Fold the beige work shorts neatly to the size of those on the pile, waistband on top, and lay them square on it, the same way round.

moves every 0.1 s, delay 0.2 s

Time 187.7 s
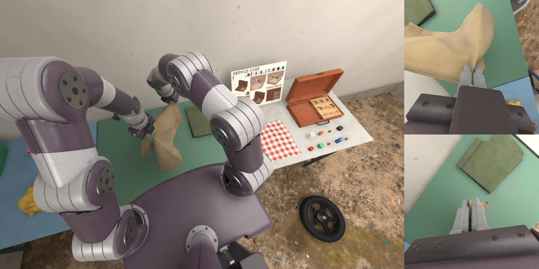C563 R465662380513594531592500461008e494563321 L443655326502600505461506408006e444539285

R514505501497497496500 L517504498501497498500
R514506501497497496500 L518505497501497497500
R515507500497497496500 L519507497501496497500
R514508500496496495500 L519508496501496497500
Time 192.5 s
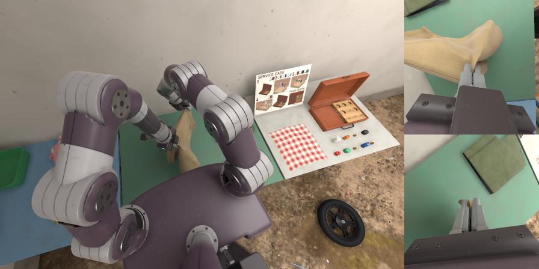C563 R480680380534592520593470482008e490577330 L467673324516598515483518403006e453551292

hold
hold
hold
hold
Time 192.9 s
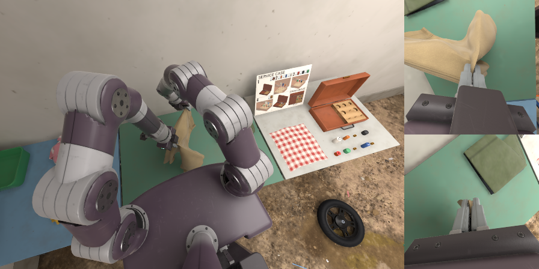C563 R481680380534592520593469481008e491577329 L467673324516598515483518403006e455551291

R500501499 L500501499
R499506499e500508501 L499506499e499507501
R500513499e500515500 L499513499e499514500
R501519499e500521501 L500519498e500520500
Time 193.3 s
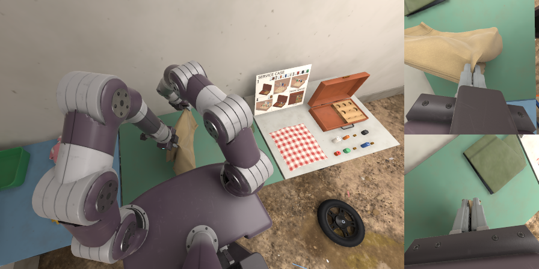C563 R481680380534592520593469481008e491578330 L467673324516598515483517403006e454552292

R500524499e499525502 L501524498e500525501
R500525499e499526502 L500525498e500526501
R500522499e500524501 L500523498e499524501
R500520499e500522500 L500521498e500522501
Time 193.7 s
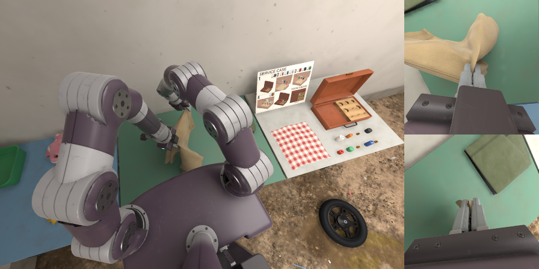C563 R481681380534592520593469482008e491579330 L467674324516598515483517403006e455554292

R500520499e500522500 L500520498e500521501
R500519499e500521500 L500519498e499520500
R500520499e500522501 L500520498e499521500
R500519499e500521500 L500519498e499520500
